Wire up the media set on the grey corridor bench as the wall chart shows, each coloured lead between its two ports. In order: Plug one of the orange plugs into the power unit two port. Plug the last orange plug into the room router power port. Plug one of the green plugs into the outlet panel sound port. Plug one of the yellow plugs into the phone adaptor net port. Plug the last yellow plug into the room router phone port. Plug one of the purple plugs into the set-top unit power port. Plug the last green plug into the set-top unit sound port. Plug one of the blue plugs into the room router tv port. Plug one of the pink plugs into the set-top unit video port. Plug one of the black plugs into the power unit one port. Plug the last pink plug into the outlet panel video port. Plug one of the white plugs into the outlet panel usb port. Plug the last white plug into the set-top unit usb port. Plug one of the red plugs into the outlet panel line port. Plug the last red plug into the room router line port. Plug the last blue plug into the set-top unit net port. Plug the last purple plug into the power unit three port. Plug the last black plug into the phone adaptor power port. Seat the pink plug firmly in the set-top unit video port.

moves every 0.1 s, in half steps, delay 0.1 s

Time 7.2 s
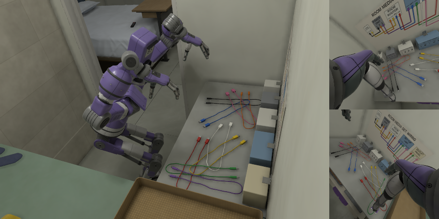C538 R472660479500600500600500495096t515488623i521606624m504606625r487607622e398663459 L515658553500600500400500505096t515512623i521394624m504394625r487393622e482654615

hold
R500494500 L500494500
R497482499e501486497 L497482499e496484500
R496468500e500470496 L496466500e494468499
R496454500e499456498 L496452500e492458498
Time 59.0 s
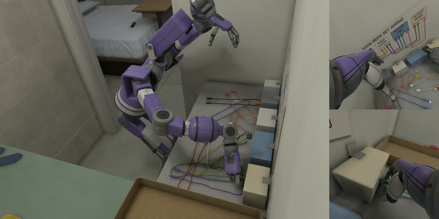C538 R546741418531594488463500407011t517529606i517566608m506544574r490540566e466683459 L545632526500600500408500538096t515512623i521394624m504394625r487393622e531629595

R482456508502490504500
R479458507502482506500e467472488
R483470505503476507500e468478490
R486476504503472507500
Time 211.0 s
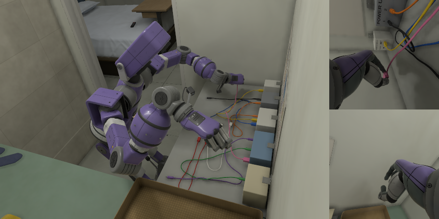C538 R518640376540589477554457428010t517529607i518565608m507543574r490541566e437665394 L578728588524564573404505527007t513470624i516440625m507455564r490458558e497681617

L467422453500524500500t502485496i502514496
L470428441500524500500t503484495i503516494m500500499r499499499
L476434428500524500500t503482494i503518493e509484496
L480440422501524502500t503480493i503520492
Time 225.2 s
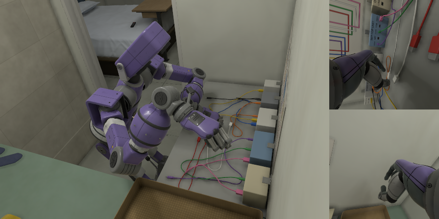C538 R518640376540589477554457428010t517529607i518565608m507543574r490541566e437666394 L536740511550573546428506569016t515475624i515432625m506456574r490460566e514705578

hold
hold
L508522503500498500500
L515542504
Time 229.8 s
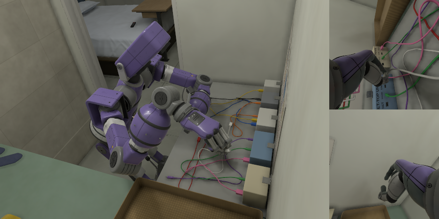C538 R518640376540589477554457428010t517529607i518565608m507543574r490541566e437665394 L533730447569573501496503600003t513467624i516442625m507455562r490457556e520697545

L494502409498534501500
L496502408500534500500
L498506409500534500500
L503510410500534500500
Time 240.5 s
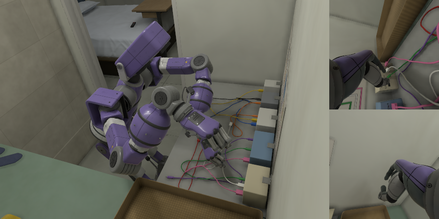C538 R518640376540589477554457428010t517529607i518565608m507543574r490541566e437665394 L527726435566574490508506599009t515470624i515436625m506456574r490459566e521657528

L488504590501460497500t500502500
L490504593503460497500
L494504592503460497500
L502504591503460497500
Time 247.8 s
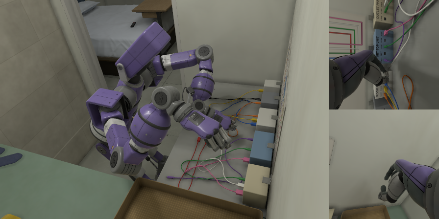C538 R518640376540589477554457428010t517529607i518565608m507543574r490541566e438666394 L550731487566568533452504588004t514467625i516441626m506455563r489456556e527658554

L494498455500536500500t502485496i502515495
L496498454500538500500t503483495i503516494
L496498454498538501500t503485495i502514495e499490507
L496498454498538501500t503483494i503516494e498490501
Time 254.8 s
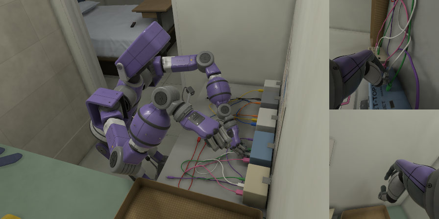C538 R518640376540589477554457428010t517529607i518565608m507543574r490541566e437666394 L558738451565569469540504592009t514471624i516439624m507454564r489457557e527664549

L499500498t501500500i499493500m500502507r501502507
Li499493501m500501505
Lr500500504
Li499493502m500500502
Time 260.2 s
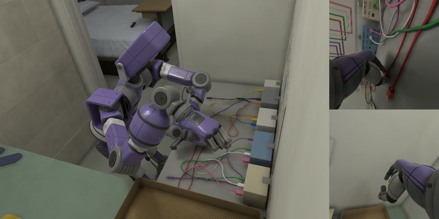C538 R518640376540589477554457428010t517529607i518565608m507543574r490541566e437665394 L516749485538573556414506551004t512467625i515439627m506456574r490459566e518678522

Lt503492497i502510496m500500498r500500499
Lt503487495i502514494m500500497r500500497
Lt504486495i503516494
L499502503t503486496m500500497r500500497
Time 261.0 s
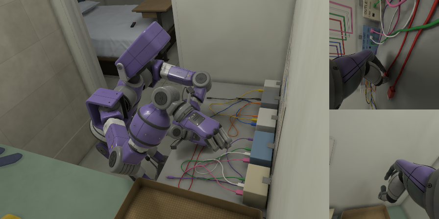C538 R518640376540589477554457428010t517529607i518565608m507543574r490541566e437665394 L516747486538573556414506551002t514465624i516441626m506456569r490459560e519676523

L500448500t501494499i500507498m500500497e503448497
L500450500m500500497r500499499e499444494
L500468500t501493498e498462494
L500488500i501507498
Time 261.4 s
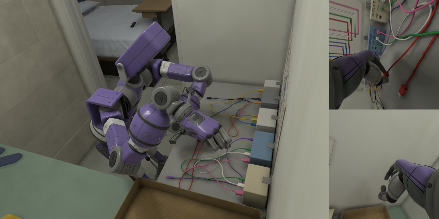C538 R518640376540589477554457428010t517529607i518565608m507543574r490541566e437665394 L516737486538573556414506551003t514466625i516441626m506456566r490458558e519667522

hold
hold
hold
hold
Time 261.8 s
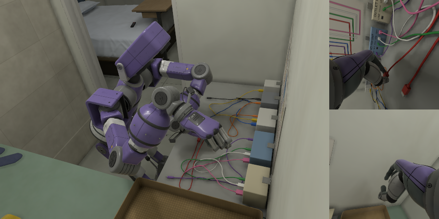C538 R518640376540589477554457428010t517529607i518565608m507543574r490541566e437665394 L516737486538573556414506551003t514466624i516441626m506456565r490458558e519666522

hold
L505492481502514499500t501490497i502510497
L512482462502528499500m500500499r500499499
L514478451500536500500
L516482450501538502500t501489497i501511496m500500498r500499498
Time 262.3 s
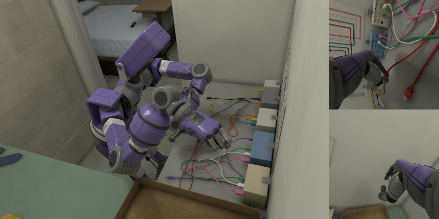C538 R518640376540589477554457428010t517529607i518565608m507543574r490541566e437665394 L518735482543573553419505559003t513466624i516441626m506456565r490458558e519664521

L516486450501538502500t502487496i502513495
L518488451500538500500t502485495i502515494
L518490451498538501500t503483494i503517494
L518492451498538501500t503481493i502518493m500499500e509502522
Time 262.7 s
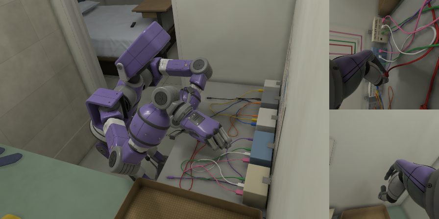C538 R518640376540589477554457428010t517529607i518565608m507543574r490541566e437665394 L522731469557573538441504580002t513466624i516442625m506456563r490457556e519658523

Re505504502 L516496450500536500500t504479492i503520492e516518528
L517498449501538502500e514522527
L517498449501538502500t504480493e513514525
L520494450498538501500e509502522
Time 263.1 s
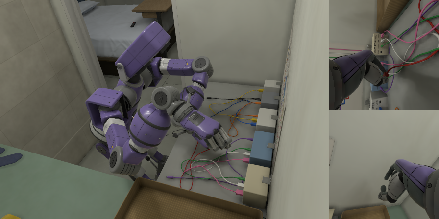C538 R518640376540589477554457428010t517529607i518565608m507543574r490541566e437666394 L526730458565573523464503593002t512465624i516441626m506455563r490457556e522660528

L517498449498538501500e509510522
L520496450498538501500e508514523
L520502450500538500500
L522504449500536500500
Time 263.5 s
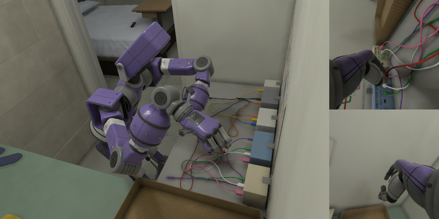C538 R518640376540589477554457428010t517529607i518565608m507543574r490541566e437665394 L530730447568573505490503599002t512465624i516441626m506455563r490457556e523662532

L522506449501538502500
L523504451499538503500
L524506455498538501500
L526512454500536500500
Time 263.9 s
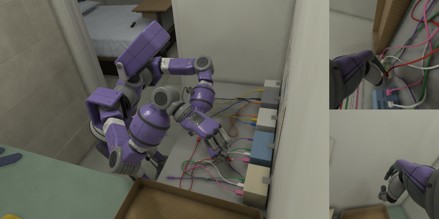C538 R518640376540589477554457428010t517529607i518565608m507543574r490541566e437665394 L535731436567573487516503599002t512465624i516441626m506455563r490457556e523662532

L528520460500532500500
L532528467498528501500
L528530479498518501500
L523526488
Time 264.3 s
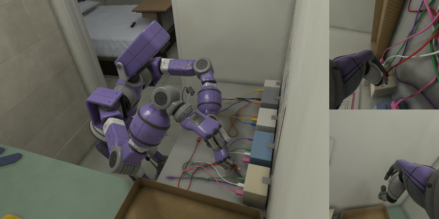C538 R518640376540589477554457428010t517529607i518565608m507543574r490541566e437665394 L540735428563573473538503593002t512465624i516441626m506455563r490457556e522665528

L513518495t504483494i503518493
Lt503489497i502512496m500500499
Lt503491498i501510497
Li502510497
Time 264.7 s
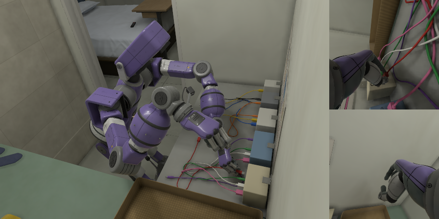C538 R518640376540589477554457428010t517529607i518565608m507543574r490541566e437665394 L543738427562573472539503592003t513466624i516441626m506455563r490457556e521666527

Lt503489497
hold
hold
L504500500497496503500
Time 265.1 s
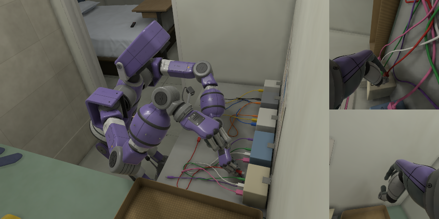C538 R518640376540589477554457428010t517529607i518565608m507543574r490541566e437665394 L543738427562573472539503592003t513466625i516441626m506455562r490457556e521666527

L509500501494494507500
L509500501495494504500
hold
hold
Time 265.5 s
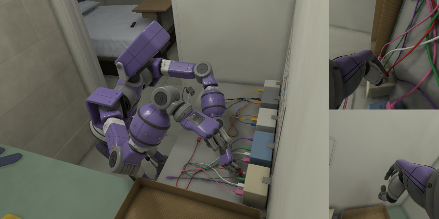C538 R518640376540589477554457428010t517529607i518565608m507543574r490541566e437665394 L544738427561574472535506593003t514466625i516441626m506455562r490457556e522668528

hold
hold
L502500499498500501500
L504500498496498502500
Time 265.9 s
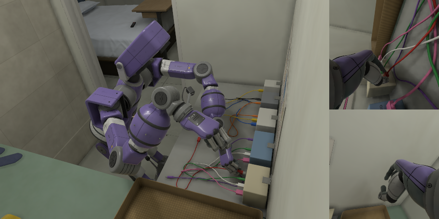C538 R518640376540589477554457428010t517529607i518565608m507543574r490541566e437665394 L544738427561574472535507593003t514466625i516441626m506455562r490457556e522669528

L506500498
L507500497
L507498495
L507500497
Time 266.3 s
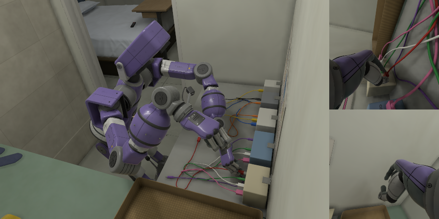C538 R518640376540589477554457428010t517529607i518565608m507543574r490541566e437665394 L545738426561574471534508594003t514466625i516441626m506455562r490457556e522670528

L504500498
hold
Lt501487496i501512496m500500501
Lt501489497i501510497
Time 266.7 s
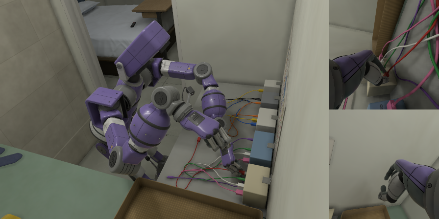C538 R518640376540589477554457428010t517529607i518565608m507543574r490541566e437665394 L546738426561574471534508594003t514466625i516441626m506455562r490457556e522669528

Lt501488496i501511496
Lt502486496i502513496
Lt502482493i503518493
Lt503472488i505527487r500500501
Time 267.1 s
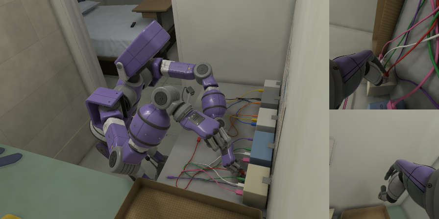C538 R518640376540589477554457428010t517529607i518565608m507543574r490541566e437665394 L546738426561574471534508594003t514466624i516441626m506455563r490457556e522669528

L504500498t505464482i507535481
L508500499t504471487i505529486r499500500
L510500498t504471487r500500499
L512502497t505467485i506532483
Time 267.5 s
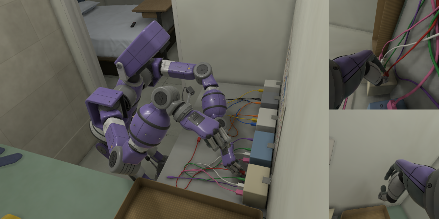C538 R518640376540589477554457428010t517529607i518565608m507543574r490541566e437665394 L546738426561574471535508593002t513465624i517442626m506455563r490457556e521669528

L514502498t505464482i506535480
L514500498t506463481i507537479
L516500497
L519500498
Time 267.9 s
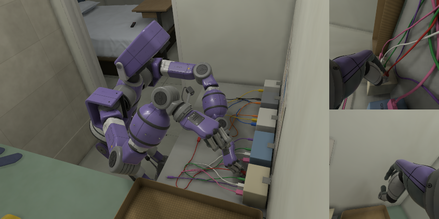C538 R518640376540589477554457428010t517529607i518565608m507543574r490541566e437665394 L547738426561574471535508593001t513464624i517442626m506455563r490457556e521669527

L521500498
L523502499
L525502498
hold
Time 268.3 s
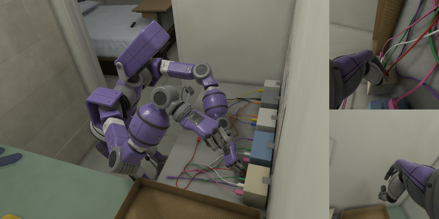C538 R518640376540589477554457428010t517529607i518565608m507543574r490541566e437665394 L549738425560574470535509593001t514464624i516442626m506455563r490457556e521669526

hold
hold
L506502499
L496500502
L494500501
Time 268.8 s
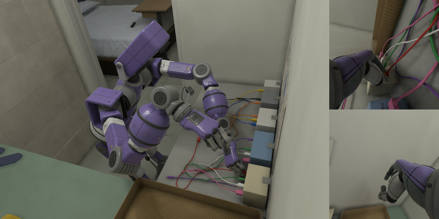C538 R518640376540589477554457428010t517529607i518565608m507543574r490541566e437665394 L548738425561574471535508593001t514464624i516442626m506455563r490457556e521669527

L494500501
Lt506466483i507534481
L498500501t503477491i504524489m500500499
L499500498t501492498i501509498m500500499
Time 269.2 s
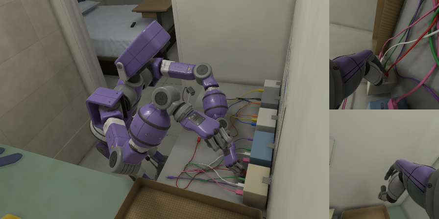C538 R518640376540589477554457428010t517529607i518565608m507543574r490541566e437665394 L548738425561574471534508594001t513464624i516441626m506455563r490457556e521669527

Lt500501500i500499500m500500501
Lt500501500m500500501
L500500500t501501499i500498499
Lt501501500i500498500
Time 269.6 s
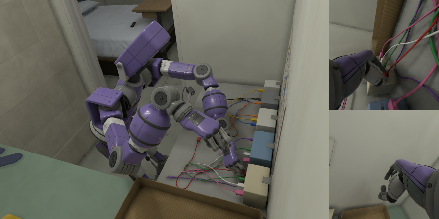C538 R518640376540589477554457428010t517529607i518565608m507543574r490541566e437665394 L548738425561574471534508594005t512467624i516439626m507455563r490457556e521669527

Lt501503500i499496500m500501501r500501502
Lt502503500i499497500m500502504r500501505
Lm500501503r500503506
Li500500499m500501507r500502507
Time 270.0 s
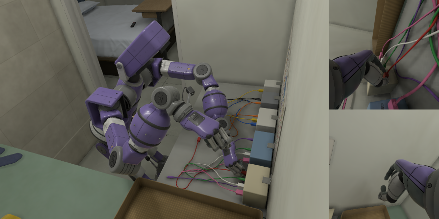C538 R518640376540589477554457428010t517529607i518565608m507543574r490541566e437665394 L548738425561574471534508594009t514470624i515436626m507456566r490458559e521669527

Lt501500500i500501500r500501505
Lm500500504r500500504
Lm500499503
Lm500500502
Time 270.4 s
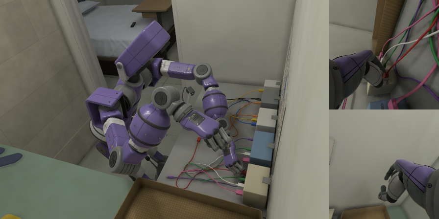C538 R518640376540589477554457428010t517529607i518565608m507543574r490541566e437665394 L548738425561574471534508594009t515470624i515437626m507456572r490460566e521669527

Lm500500502
L498498501m500500502
L493482505
L487462510
L476452515e507454517
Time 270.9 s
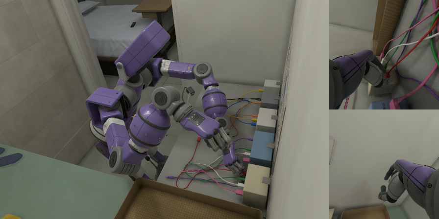C538 R518640376540589477554457428010t517529607i518565608m507543574r490541566e437665394 L547735426561574471534508594009t515470624i515437626m507456574r490460566e522666528

L464452518
L460460519
L461470516
L476488510
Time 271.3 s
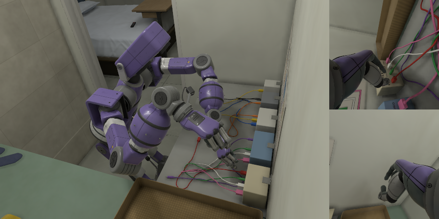C538 R518640376540589477554457428010t517529607i518565608m507543574r490541566e437665394 L539726430561574471534508594009t515470624i515437626m507456574r490460566e523659533

L491496504
hold
hold
hold
Le494480492
